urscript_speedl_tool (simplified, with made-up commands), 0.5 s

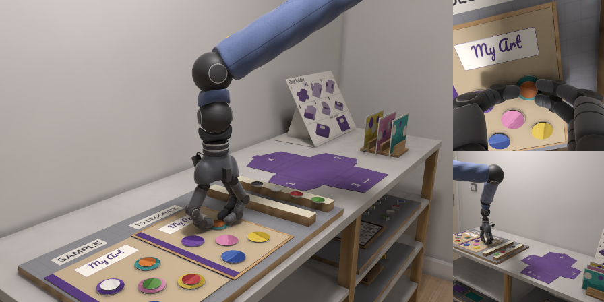R -20 467 984, 2 100 2, 80 -3 60, 25, tips 0 -25 158, 15 22 161, -15 22 161. Base. Camera 495, 0 28 96, 100 0 0

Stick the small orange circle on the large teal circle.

speedl(in_tool([0.000, 0.000, 0.000, 0.00, 0.00, 0.00]), a=5)
rq_move(202)
set_thumb([0.000, -0.008, 0.000])
set_index([0.000, 0.008, 0.000])
set_middle([0.000, 0.010, 0.000])
set_base([0.000, 0.000, 0.000])
